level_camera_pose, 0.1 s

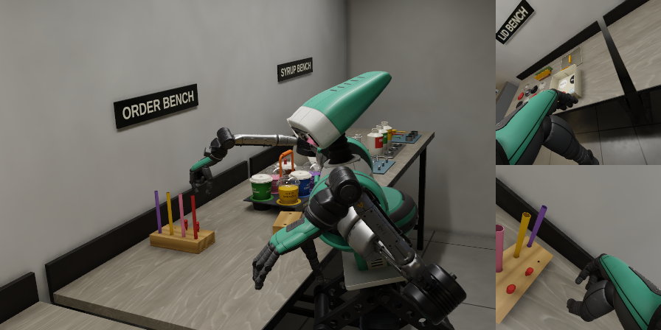R -197 590 1896, 0 100 0, -90 0 43, 17, tips 15 24 125, 15 69 125, 6 44 74, -10 40 66, -21 39 59. L 58 492 972, 0 100 0, 99 0 -12, 96, tips 15 12 123, 21 -106 124, 4 -106 125, -13 -107 122, -28 -104 102. Base. Camera 751, -1 26 97, 100 5 0
R451648724500600500410500543017t500500500i500500500m500500500r500500500l500500500 L514623493500600500599500488096t500500500i500500500m500500500r500500500l500500500 B500500500

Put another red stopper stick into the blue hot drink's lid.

R442651713500600500405500531017
